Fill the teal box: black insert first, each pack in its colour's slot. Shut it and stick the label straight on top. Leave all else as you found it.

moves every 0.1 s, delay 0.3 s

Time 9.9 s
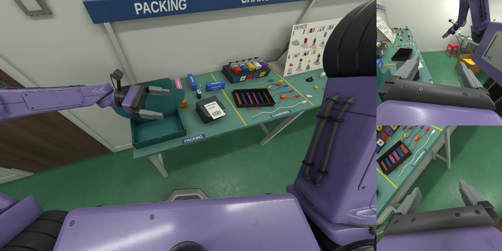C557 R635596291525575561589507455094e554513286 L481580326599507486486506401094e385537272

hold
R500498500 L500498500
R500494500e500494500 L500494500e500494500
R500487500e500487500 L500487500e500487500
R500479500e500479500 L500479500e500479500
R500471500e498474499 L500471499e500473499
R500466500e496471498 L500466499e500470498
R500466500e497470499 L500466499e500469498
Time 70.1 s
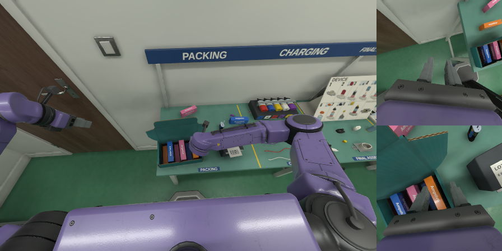C557 R521656329509588546598501480052e598587302 L390611327515591539593500463030e367584226

R558492532500526499500
R553493533500526500500
R548494534500526500500
R544496534500526500500e506498495
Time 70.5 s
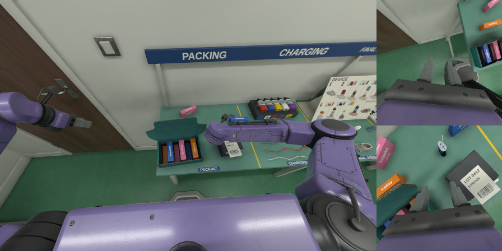C557 R539653336519588543591500459052e607584296 L390611327515591540593500463030e366584226

R538496533500525500500e501501499
R535498532499524500500
R532498531500523500500
R532499532500524500500
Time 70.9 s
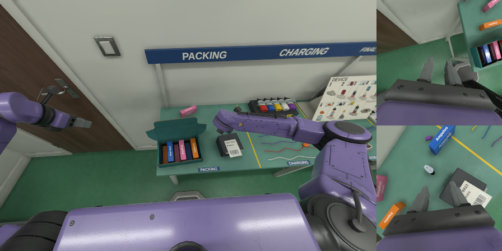C557 R555651347531589535574500433052e611582293 L390611327515591539593500463030e366584226

R534501533500525500500
R535503535500526500500
R537506535500526501500
R538509535500526500500
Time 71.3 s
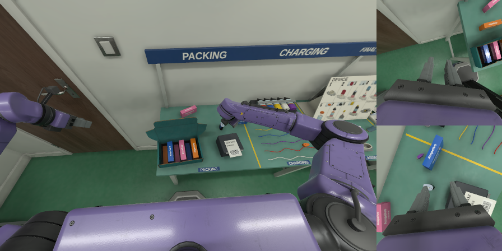C557 R565651357538589526555500417052e609582294 L390611327515591539593500463030e366584226

R539513534500526500500
R539519533500526500500
R540526531500525500500
R537529526500521500500
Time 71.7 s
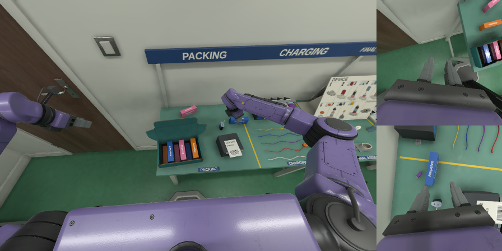C557 R577653368543589513530500405052e605584298 L390611327515591539593500463030e366584226

R531528520501516500500
R521522512501510500500
R512514506
hold
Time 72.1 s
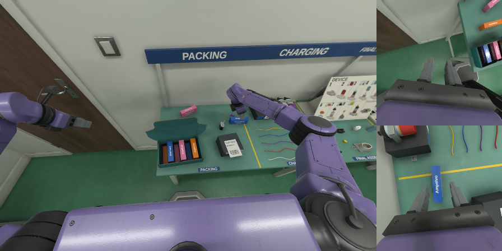C557 R587660376545589503508499400052e599587301 L390611327515591539593500463030e366584226

hold
hold
hold
R500508500
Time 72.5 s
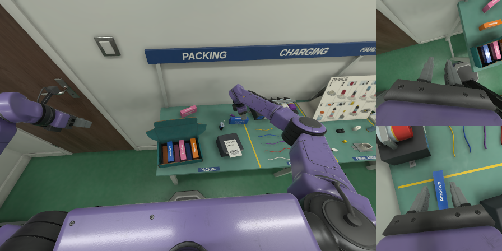C557 R591664378545589501502500400052e595590303 L390611327515591539593500463030e366584226

R500517500
R499522500
R500522500
R499517500
R500512500
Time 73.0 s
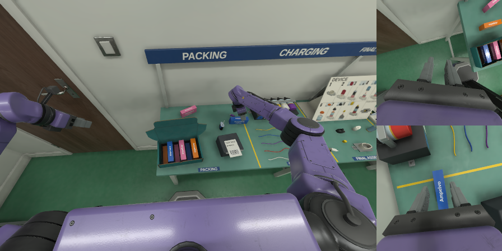C557 R591668378545589501502500400052e594592303 L390611327515591539593500463030e366584226

hold
hold
hold
R500500500500500500474
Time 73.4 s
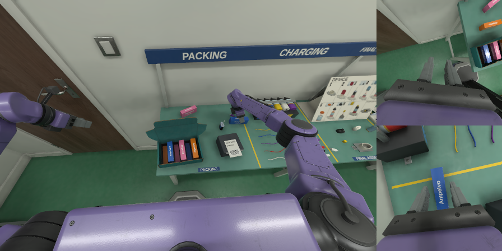C557 R591672378545589501502500400052e592594303 L390611327515591539593500463030e366584226

hold
hold
hold
hold
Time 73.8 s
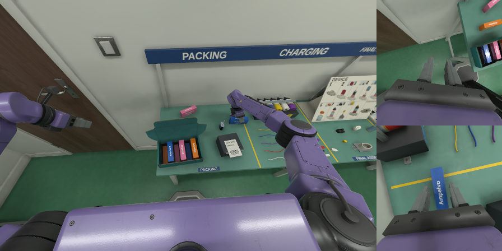C557 R591673378545589501502500400032e592594303 L390611327515591539593500463030e366584226

R500500500500500500496
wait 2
R499489498500499500500
R499477496500496500500
R498466491500490500500
R497461484500484500500
R494460478500479500500e541480479
R492462474499476500500
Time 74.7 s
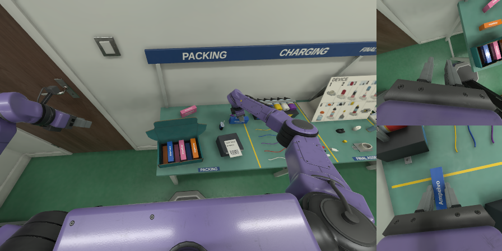C557 R591671378545589502503500400029e593593303 L390611327515591539593500463030e366584226

R489466472499475500500
R487471470499474500500
R484476467499474500500
R482480464500474500500
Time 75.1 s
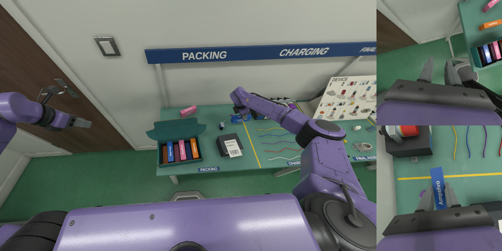C557 R589659373544589510522501402029e605587297 L390611327515591539593500463030e366584226

R479483462500474500500
R477486461500474500500
R476488460499475500500
R475489461499475500500
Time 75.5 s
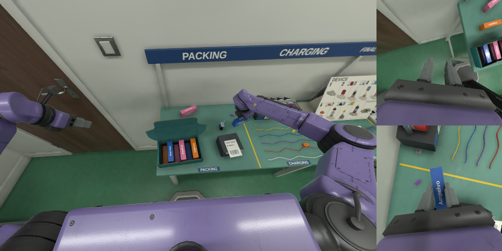C557 R584650362539589523550500413029e617581286 L390611327515591539593500463030e366584226

R475491462499476500500
R475493464500477500500
R472495464500477500500
R468496464500477500500
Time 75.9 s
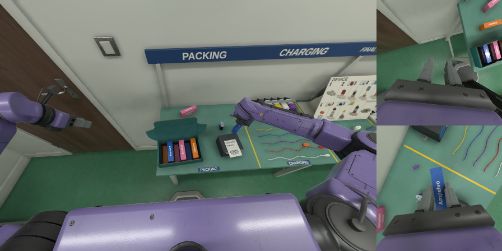C557 R578646352533589531569500427029e621579281 L390611327515591539593500463030e366584226

R461498465500476500500
R455500466500476500500
R446502469500475500500e491509513
R439505471499476500500
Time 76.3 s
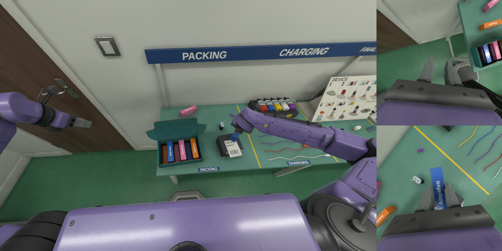C557 R569645341524589539585500447029e625578275 L390611327515591539593500463030e366584226

R434507475499476500500
R430509479500478500500
R428511484500479500500
R426513488500481500500
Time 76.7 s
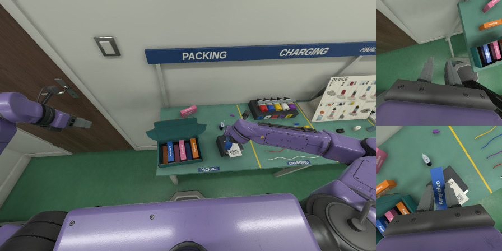C557 R554645331514589544595500470029e623579278 L390611327515591539593500463030e366584226

R426514492500483501500e447520544
R426515495500485501500e444521540
R429515497500486501500
R433514499500488501500
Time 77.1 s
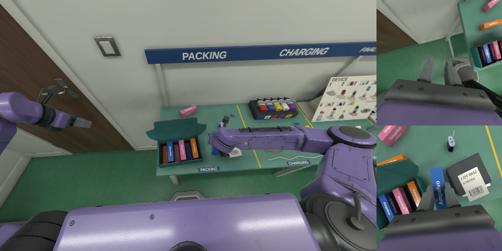C557 R533648326505589545600499492029e612584291 L390611327515591539593500463030e366584226

R445512500500490501500
R458509500500493500500
R475505500
R487502500
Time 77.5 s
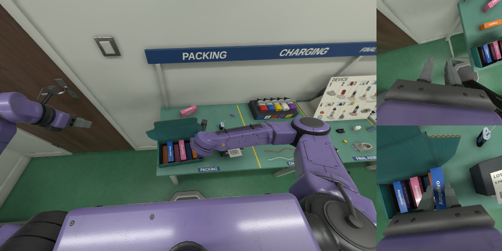C557 R511653324497589545600499507029e595590303 L390611327515591539593500463030e366584226

R496500500500499501500
R499500500
hold
hold
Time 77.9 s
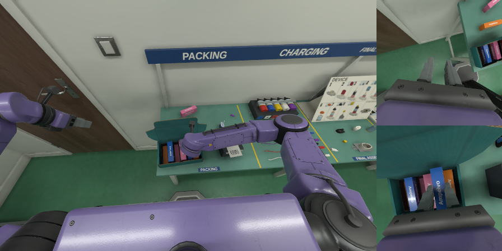C557 R500655325495589545599499513029e586592307 L390611327515591539593500463030e367584226

R500507501
R499515502499500500500
R499523502
R499527502
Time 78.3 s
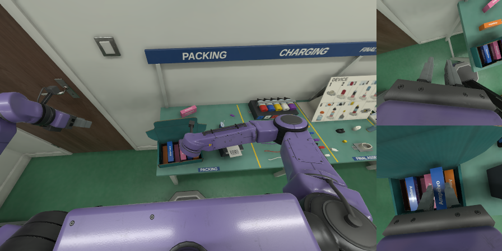C557 R500655325494589545599500514029e586592306 L390611327515591539593500463030e366584226

R500526500
R500524500
R500520500
R500516500
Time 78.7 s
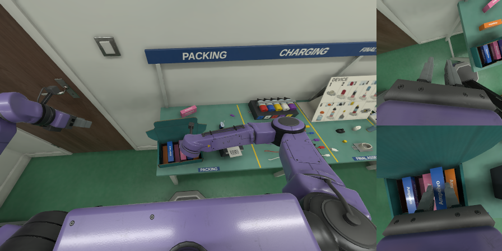C557 R500661325494589544599500514029e585595306 L390611327515591539593500463030e366584226

R500510500
hold
hold
hold
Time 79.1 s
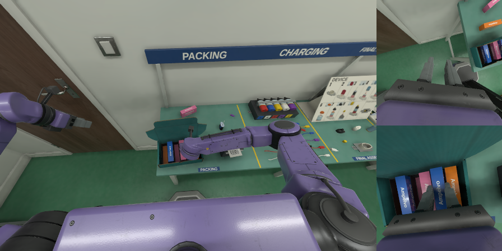C557 R500668325494589544599500514029e584598305 L390611327515591539593500463030e366584226

hold
R500500499500500500510
R500500500500500500504
R501495498
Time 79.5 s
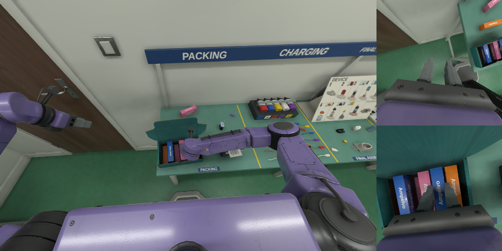C557 R500669325494589544599500514029e584599304 L390611327515591539593500463030e366584226

R501487496
R502478489
R503472479
R504472473e504489503
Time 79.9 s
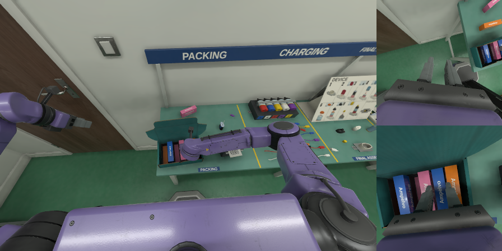C557 R500668325494589544599500514033e585598305 L390611327515591539593500463030e366584226

R504477473e503492502
R503484480
R502491488
hold
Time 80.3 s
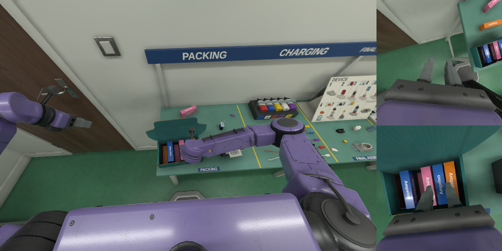C557 R501661319493589544599500514033e586595305 L390611327515591539593500463030e366584226

hold
hold
hold
B500500503
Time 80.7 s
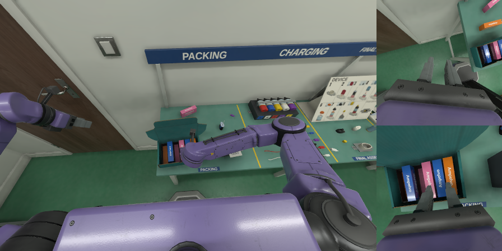C557 R501658315494589544599500514033e586594306 L390611327515591539593500463030e366584226

B499500513
B499500529
L499500499 B499500546
L498500498 B498500559
R498500500 B497500568
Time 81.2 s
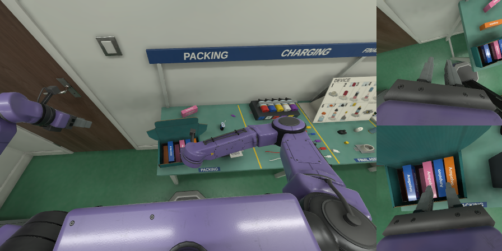C557 R501658315493589544599500514033e585594305 L390611327515591539593500463030e366584226

L499500498 B497500576
B497500580
B497500579
B497500576
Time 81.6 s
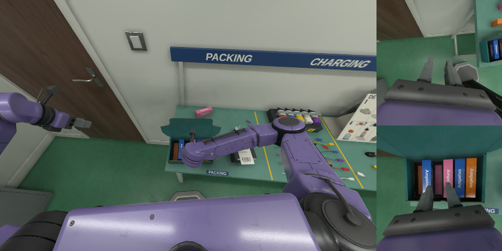C557 R501658315494589544599500514033e586594306 L390611327515591539593500463030e367584226

B497500570
B497500559
B497500546
B498500531
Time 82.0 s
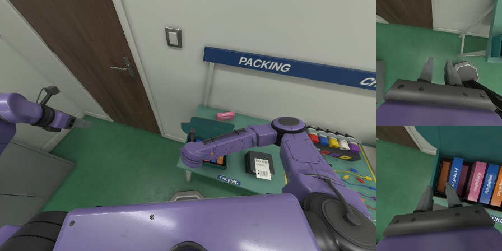C557 R501658315494589544599500514033e586594306 L390611327515591539593500463030e367584226

L502500501 B499500516
R502500500 L502500502
hold
hold
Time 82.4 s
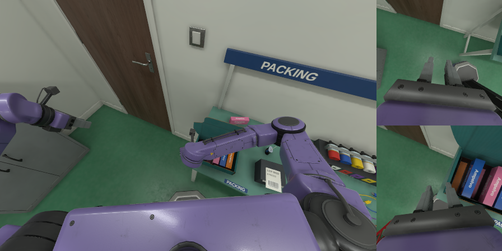C557 R501658315494589544599500514033e586594306 L390611327515590540593500463030e367584227

hold
hold
hold
hold
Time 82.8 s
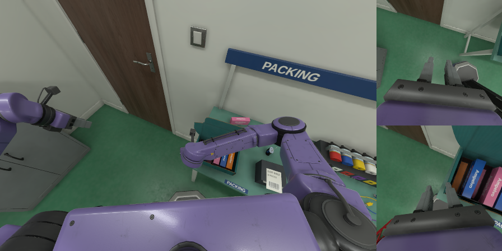C557 R501658315494589544599500514033e586594306 L390611327515591539593500463030e366584226

R504489501500497500500
R508477502500495500500
R514461504500491500500
R519450505500488500519
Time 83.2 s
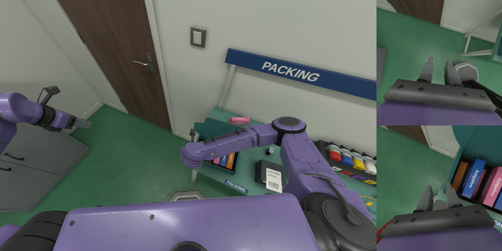C557 R501658315494589544599500514033e586594306 L390611327515591539593500463030e367584226

R523442508500486500500
R526438510500484499500
R529438514499484499500
R532439517499483499500
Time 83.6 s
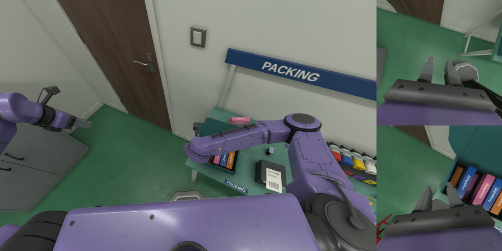C557 R506644317489589543597500525052e595586304 L390611327515591539593500463030e367584226

R534442522499483500500
R537445526500484500500e543478461
R539451532500484500500e538484461
R541457537500485500500
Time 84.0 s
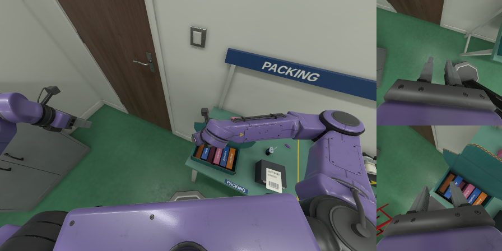C557 R515625321482590540591500541052e609575296 L390611327515591539593500463030e367584226

R541467541500486500500
R539476542500488500500
R535485540500490499500
R533492538500491499500
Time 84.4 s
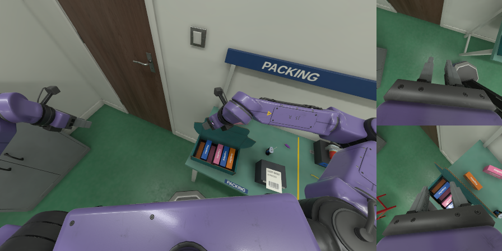C557 R527612332476590536583500556052e619571284 L390611327515591540593500463030e366584226

R534502539500491499500
R538512541500489500500
R541527539500488500500
R541540534500486500500
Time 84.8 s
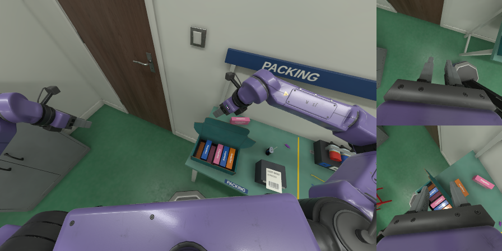C557 R538608344473590533577500564052e622570280 L390611327515591539593500463030e367584226

R537552525500486500500
R533559517500486500500
R527565509500487500500
R523568503500487499500e502518494
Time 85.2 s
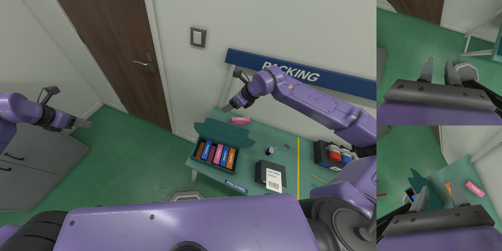C557 R549616354469590529569500573052e624571278 L390611327515591539593500463030e366584226

R519570497500488499500
R517571494500489499500
R514569491500490500500
R512564490501491500500
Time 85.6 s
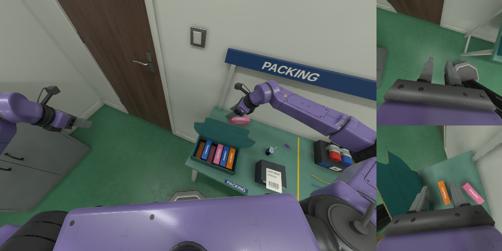C557 R558638357465591523556500583052e625577276 L390611327515591539593500463030e367584226

R509553491501493500500
R507540493500494500500
R504524496
hold
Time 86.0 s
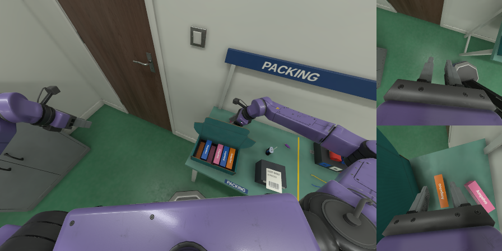C557 R561656354463591520548500588052e624581275 L390611327515591539593500463030e366584226

hold
hold
hold
R501509500501500500500
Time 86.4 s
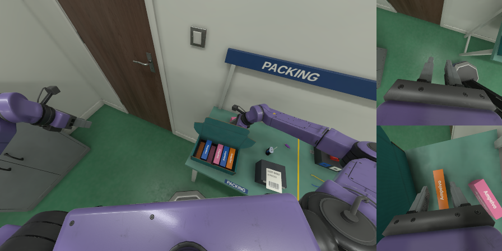C557 R563664353462591518544501590052e623583276 L390611327515591539593500463030e366584226

R501518501
R501524501
R501523501
R501517501
R500512500
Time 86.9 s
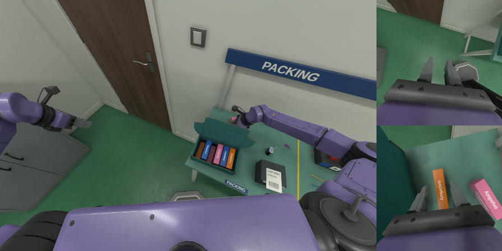C557 R563667353462591519544500590052e623585277 L390611327515591539593500463030e367584226

hold
hold
R500501500
R500500500500500500474
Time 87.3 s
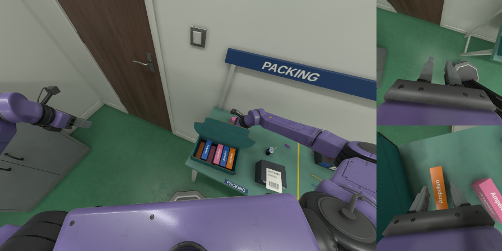C557 R563672353462591519544500590052e622586277 L390611327515591539593500463030e366584226

hold
R500500500
hold
hold
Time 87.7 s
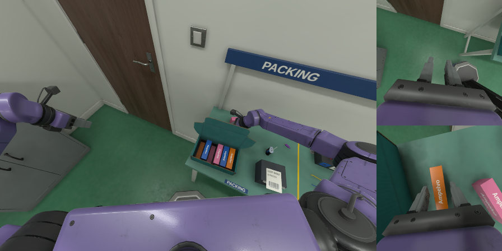C557 R563673353462591519544500590031e622586278 L390611327515591539593500463030e366584226

R500500500500500500496
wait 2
R500489500
R498476500
R494458501500501500500
R489445501500502500500e507485493
R484435502e506486494
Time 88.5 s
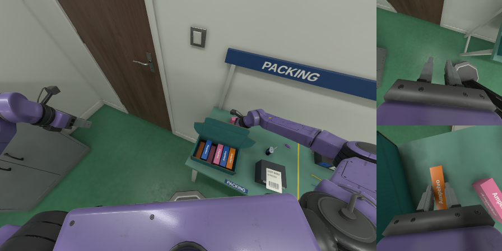C557 R563671353462591519544500590029e622585277 L390611327515591539593500463030e366584226

R481430502500502500500e504486497
R480429503500502500500e502484501
R480428503500502500500
R479428502500502500500
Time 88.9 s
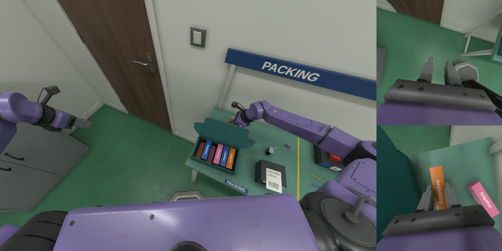C557 R560656354462590520546500589029e624582276 L390611327515591539593500463030e366584226

R479428501500503500500
R476429498500504500500
R474431494500506500500
R470434488500509500500
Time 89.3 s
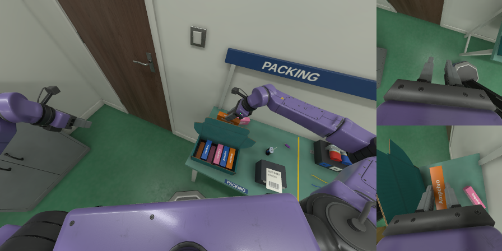C557 R553631355463590521548499588029e624575277 L390611327515591539593500463030e366584226

R467438482500513500500
R463448473500517500500e492486512
R462458466500521500500e492489512
R462471460500523500500
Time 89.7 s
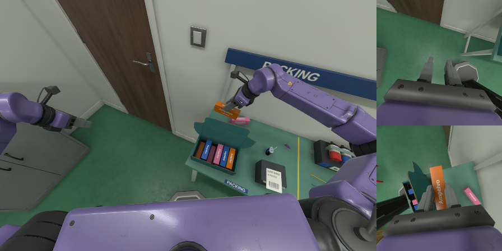C557 R544610352465591524555499583029e622570280 L390611327515591539593500463030e366584226

R464483458500524500500
R468494460500522501500
R472501463500521501500
R475508465499521501500
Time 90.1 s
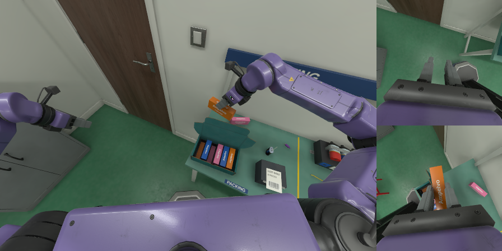C557 R533600341472591531573499569029e620567284 L390611327515591539593500463030e367584226

R476514466499523500500
R478521468499524500500
R480527472500525500500
R484533477500525500500
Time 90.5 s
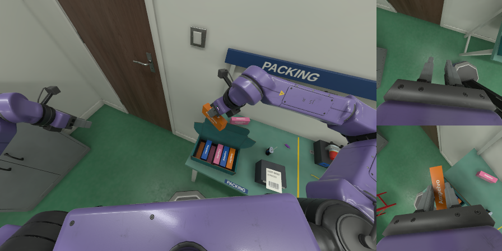C557 R525601332478591536585499553029e617565287 L390611327515591539593500463030e366584226

R487539482500526500500
R491544487500526500500
R493548491500525500500e474519522
R496553496500525500500
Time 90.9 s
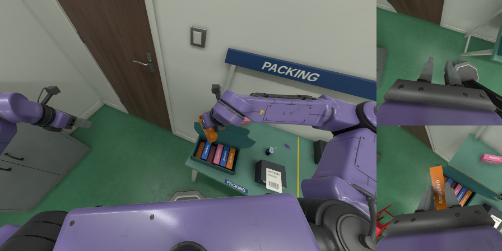C557 R519609324488591541596499529029e610565295 L390611327515591539593500463030e367584226

R499557501500525501500
R502561505500525501500
R504564508500525500500
R505564510500523500500
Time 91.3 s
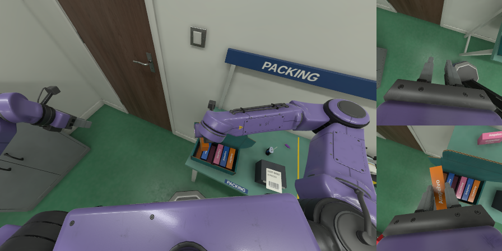C557 R517626321501591542600499499029e600572303 L390611327515591539593500463030e367584226

R506561511500522500500
R506551511500518500500
R506539509500513500500
R504524506501508500500
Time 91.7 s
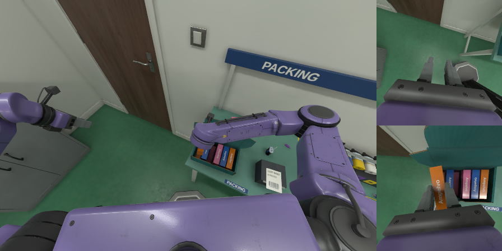C557 R518643323510591541597499477029e595579305 L390611327515591539593500463030e366584226

hold
hold
hold
hold
